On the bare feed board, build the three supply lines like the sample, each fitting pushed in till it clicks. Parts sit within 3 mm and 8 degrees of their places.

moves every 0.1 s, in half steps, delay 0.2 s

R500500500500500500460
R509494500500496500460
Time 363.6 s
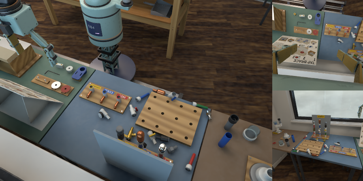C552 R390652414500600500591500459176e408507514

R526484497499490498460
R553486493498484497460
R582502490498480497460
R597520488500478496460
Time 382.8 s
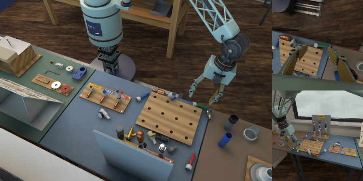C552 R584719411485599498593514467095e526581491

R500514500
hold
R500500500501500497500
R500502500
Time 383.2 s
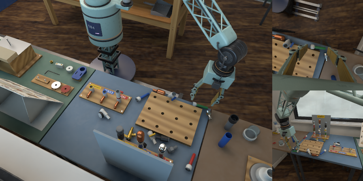C552 R586723410491600503595510471096e525585487

hold
hold
hold
R500514500
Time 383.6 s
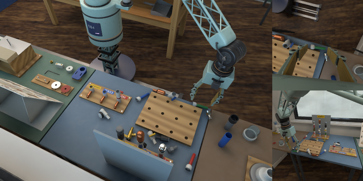C552 R586723410492600503595509471095e524585487

R500526500
R500538500
R498538501498500501500
R498534501
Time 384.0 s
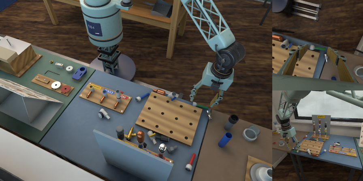C552 R586727410492600503595509471095e525586486

R498526501
R500514500499500498500
R500508500
hold
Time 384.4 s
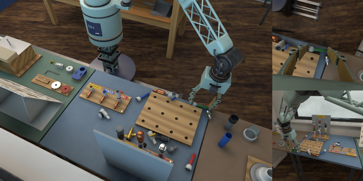C552 R586733410491600502595509471095e526590485

hold
R500500500
R500500500500500500460
R502500499500500500460
R502500499500500500460
hold
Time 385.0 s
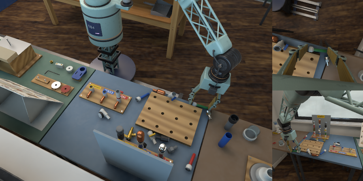C552 R586734410492600502595509471095e526590485

R500500500500500500460
R500502500500500500490
R500502500500500500490
R500502500500500500490
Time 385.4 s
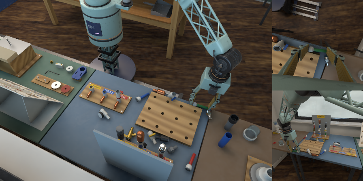C552 R586734410492600502595509471087e526591485

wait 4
R500490500
R497476499
R485448490
R468432477
R442444459
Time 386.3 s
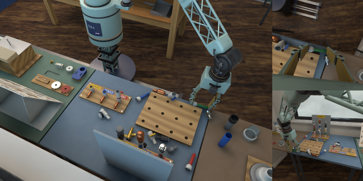C552 R586732410492600502595509471086e525589486

R423472445
R418504441
R428522447
R456536468
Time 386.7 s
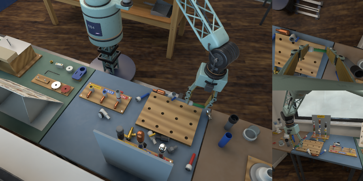C552 R575721402492600502595508471086e517581483

R481540488
R497526499
R500514500497498502515
hold
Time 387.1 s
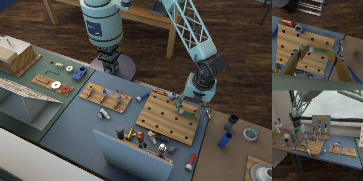C552 R564727395492600504595508471086e512586476

R503502501500500500500
hold
R500500500
hold
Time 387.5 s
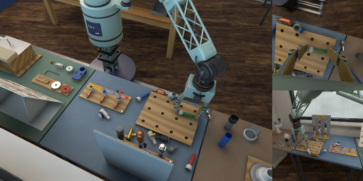C552 R564729395491600502595509472102e512586477

hold
hold
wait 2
R500494500
R500484500
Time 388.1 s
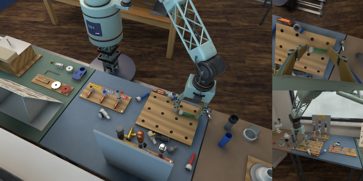C552 R564729395492600502595509471102e512586477

R500462500499496498500
R500446500499490498460
R496446500498472497460
R492462502497454495460
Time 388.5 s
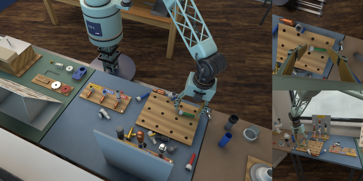C552 R564724395492600502596508474102e512583477

R486472503497446495460
R485476502497446495463
R484484500497446495500
R482488501494446494500
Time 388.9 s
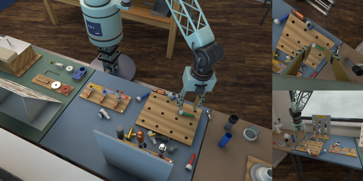C552 R562715395496600497600504507056e508572481

R480490502494444494500
R482492501497446495500
R483496503497446495500
R485500502496446493500
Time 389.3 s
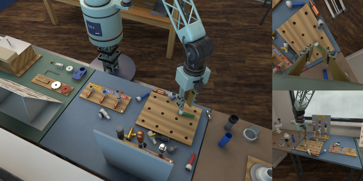C552 R559713395503600493588501547040e503563483

R483502503496446493500
R482508501497446495500
R488512502497450495500
R492512502497456495500
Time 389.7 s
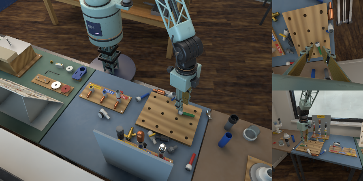C552 R555713396510599492563500578040e498559483

R493514500498466497500
R493516500498474497500
R498514501499480498500
R500512500499488498500
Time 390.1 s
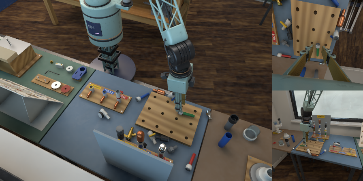C552 R553716396515599494536500593040e494559481

R502506499500494500500
R500502500
hold
hold
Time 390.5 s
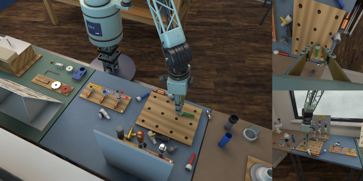C552 R553718396516598495529500596040e494560480

R501514502
R501528502
R500540500501500497500
R500540500
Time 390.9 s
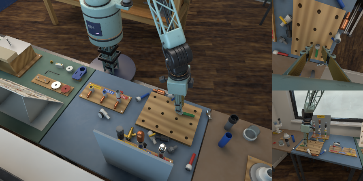C552 R553720396516599495528500596040e494561480

R500534500
R503526501
R502514499
R500508500
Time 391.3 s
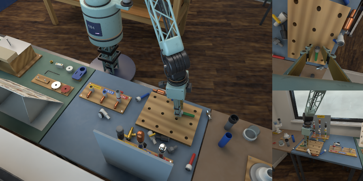C552 R553728396517598495528499596040e495566477

R500504500
hold
hold
R500500500500500500460
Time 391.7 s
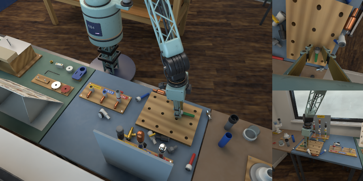C552 R554729396517598495528500596040e495567476

hold
hold
hold
hold
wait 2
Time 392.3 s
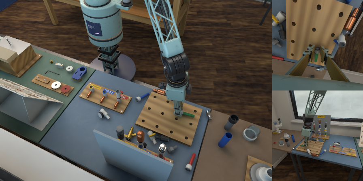C552 R554730396517598495528500596025e495567476

hold
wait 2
R500492500
R500480500
R494458494498502501500
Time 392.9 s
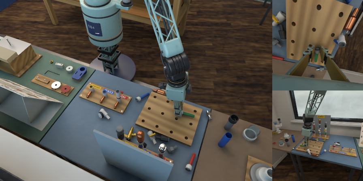C552 R554730396517598495528500596024e495567476

R481440488
R443434482500506500500
R406440477501510502500
R384450486503506510500
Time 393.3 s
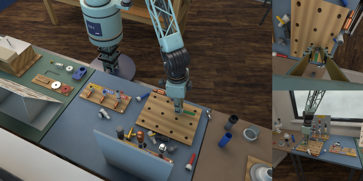C552 R552721395517598494529501596024e493562479

R378458496506502522500
R377466506508498534500
R373470512508496542500
R375472519507496549500
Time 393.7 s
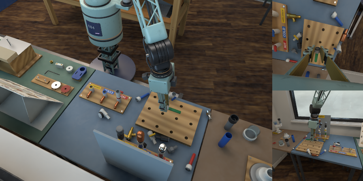C552 R533711392514599493533501594024e481551480

R375474523506496552500
R376476529505494557500
R375480535505494562500
R380480541504494564500
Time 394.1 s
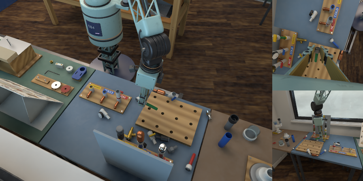C552 R506704395488599498530506595024e478547482

R383482541505492566500
R388484546504490567500
R394488549504488567500
R399488553505486566500
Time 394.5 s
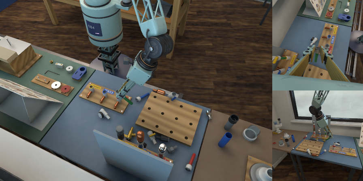C552 R479700403452587499522513597024e482548483

R403492556507484565500
R407496563508482562500
R411500569511480556500
R422508572515488542500
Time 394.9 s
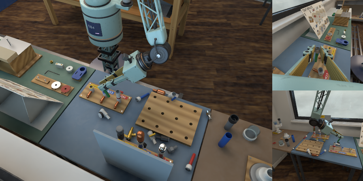C552 R454697415417555493503516599024e490555482

R436518573517498525500
R461528557515504514500
R483532539512504509500
R499528522
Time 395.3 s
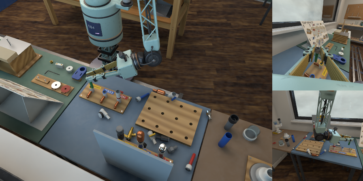C552 R436698430405529487488506599024e495563478

R502516508503502501500
hold
R500502500
hold
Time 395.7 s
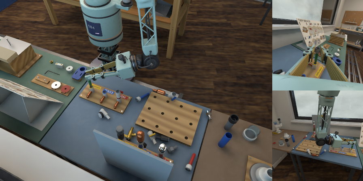C552 R434703435404525490489500599024e497570476

hold
R499506498
R498512497501500497500
R498516497
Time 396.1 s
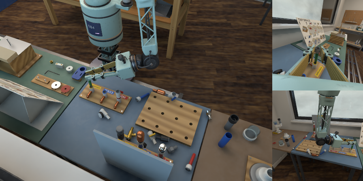C552 R434703435404526490490500599024e497569476

R499514498
R502516499
R502518499
R500520500500498500500
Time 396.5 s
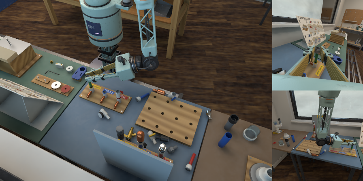C552 R434706435404527490490500599024e497571475

R500520500
R500520500501498497500
R500518500500500496500
R497518499
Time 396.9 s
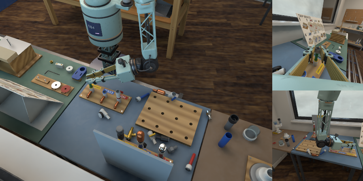C552 R434710435404527490489500599024e498575473

R497522499501500495500
hold
R495522499500500493500
hold
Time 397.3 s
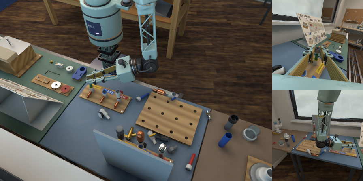C552 R434711435404527489489500599024e498576473

hold
R497516499501500495500
R497510499
R500504500501500497500
